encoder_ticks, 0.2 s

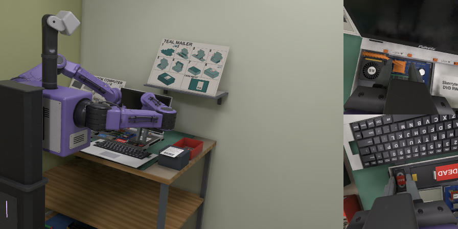R joints 86 47 92 94 -38 -124 -89, 486 -211 878, -26 0 -97, -1 100 0, 27. L joints 120 3 47 82 -68 -54 91, 627 7 894, 50 -1 -86, 1 -100 1, 41. Torso joints 681. Base. Camera -1002 -1055 1486, 88 40 -26, 44 -89 10
3026,2577,3100,3115,1611,634,1034,27,3412,2084,2578,2979,1270,1429,3082,41,681,0,0,2048

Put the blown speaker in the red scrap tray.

3001,2577,3102,3114,1575,662,1012,27,3413,2085,2578,2979,1270,1430,3082,41,681,0,0,2048
